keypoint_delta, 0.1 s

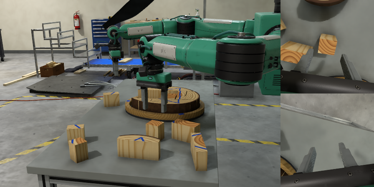R -141 333 1595, -1 100 1, -21 -1 98, 51. L 39 331 992, 1 100 0, -84 1 54, 62. Camera 441, -1 27 96, 100 3 0

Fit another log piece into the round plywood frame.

R500500500500500500500500500 L500508501495500502506500497
